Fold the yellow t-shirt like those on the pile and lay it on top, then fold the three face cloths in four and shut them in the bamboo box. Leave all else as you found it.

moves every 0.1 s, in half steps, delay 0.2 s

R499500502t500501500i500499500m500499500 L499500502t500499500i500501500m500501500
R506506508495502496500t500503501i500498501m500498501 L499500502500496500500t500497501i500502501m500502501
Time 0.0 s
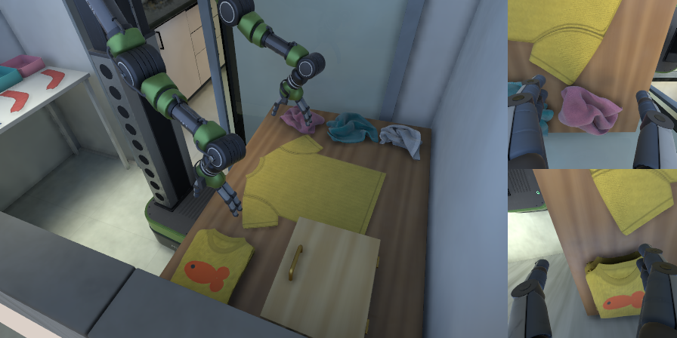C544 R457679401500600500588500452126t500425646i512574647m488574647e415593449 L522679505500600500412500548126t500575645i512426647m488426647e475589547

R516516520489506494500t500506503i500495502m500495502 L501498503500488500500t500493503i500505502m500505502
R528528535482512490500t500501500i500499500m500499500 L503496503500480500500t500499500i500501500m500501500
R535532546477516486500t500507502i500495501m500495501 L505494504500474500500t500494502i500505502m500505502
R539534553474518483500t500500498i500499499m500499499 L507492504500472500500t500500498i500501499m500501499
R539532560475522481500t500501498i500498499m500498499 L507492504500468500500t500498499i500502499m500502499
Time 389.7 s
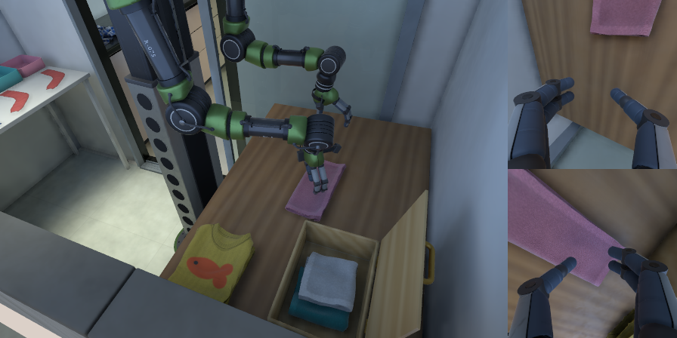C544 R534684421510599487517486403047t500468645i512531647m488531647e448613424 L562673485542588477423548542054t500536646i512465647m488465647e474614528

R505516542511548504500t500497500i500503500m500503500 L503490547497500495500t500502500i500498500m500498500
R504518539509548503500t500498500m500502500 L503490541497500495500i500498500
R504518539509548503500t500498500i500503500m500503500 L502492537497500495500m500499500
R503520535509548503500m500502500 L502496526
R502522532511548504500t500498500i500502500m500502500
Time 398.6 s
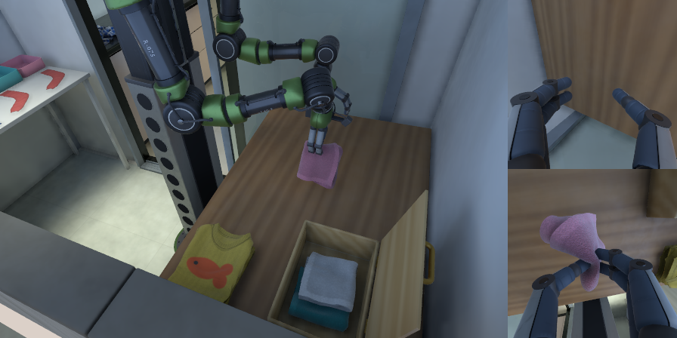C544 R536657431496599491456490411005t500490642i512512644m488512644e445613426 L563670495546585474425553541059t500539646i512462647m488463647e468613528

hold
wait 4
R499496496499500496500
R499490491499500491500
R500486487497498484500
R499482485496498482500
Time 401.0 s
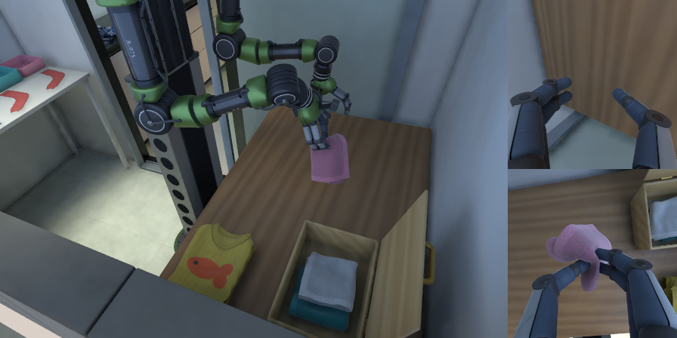C544 R538643420540590483457501410005t500490642i512512644m488511644e425614427 L563670495546585474425553541059t500539646i512462647m488463647e468613528

hold
hold
hold
hold
hold
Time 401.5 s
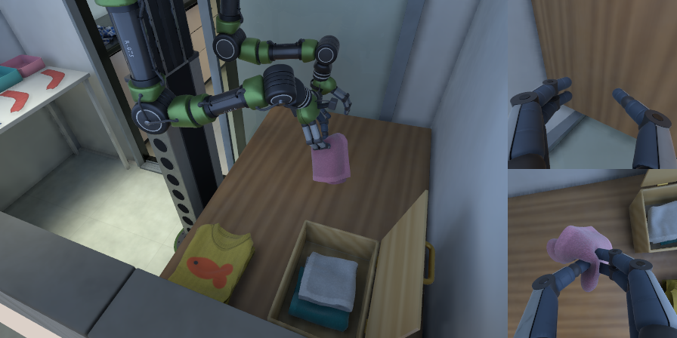C544 R538642419542589482457502410005t500490642i512512644m488511644e424614428 L563670495546585474425553541059t500539646i512462647m488463647e468613528

hold
hold
hold
hold
hold
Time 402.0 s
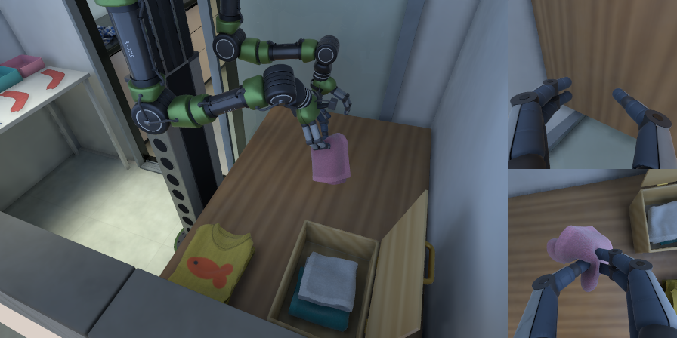C544 R538642419542589482457502410005t500490642i512512644m488511644e424614428 L563670495546585474425553541059t500539646i512462647m488463647e468613528

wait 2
R501508511503500505500
R504514520506500513500
R505520529509502518500
R506522532510502520500
R506522534509502522500
R506522532509502522500
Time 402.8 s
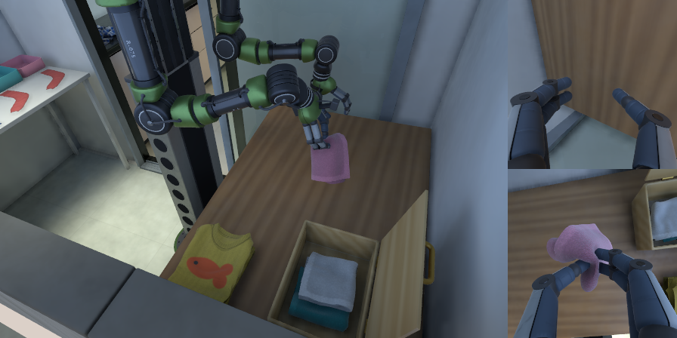C544 R538644422536592485457502410005t500490642i512512644m488511644e428614427 L563670495546585474425553541059t500539646i512462647m488463647e468613528

R506522532509502522500
R506522532510502520500
R504522531510502520500
R504520531510502520500
R506520532510502520500
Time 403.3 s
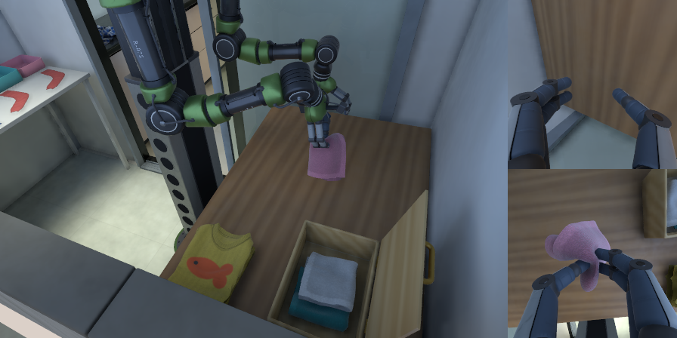C544 R539648428523597490456501410005t500490642i512512644m488511644e435614426 L563670495546585474425553541059t500539646i512462647m488463647e468613528

R507520530509502522500
R507520530509502522500
R507520530510500520500
R507520530511500518500
R505520529511500518500
